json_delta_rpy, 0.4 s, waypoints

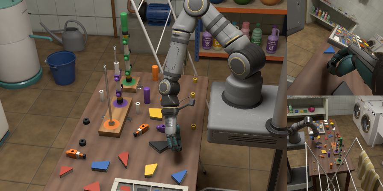R 280 159 63, -30 6 -95, 19 98 1, 20, tips 12 23 104, 20 56 106, 6 56 105. Base. Camera 158 1237 1069, 18 -79 -58, -98 -19 -4

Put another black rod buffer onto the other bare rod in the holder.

{"arm": {"position": {"x": 113.5, "y": -50.1, "z": 126.2}, "rotation": {"roll": -0.8, "pitch": -3.4, "yaw": -28.1}, "grip": 0.07, "thumb": {"thumb_x": 1.2, "thumb_y": 9.6, "thumb_z": -2.6}, "index": {"index_x": -1.0, "index_y": -6.3, "index_z": -2.3}, "middle": {"middle_x": -0.1, "middle_y": -4.5, "middle_z": -1.6}}, "base": {"forward": 0.0, "left": 0.1, "turn_left": 0.0}}
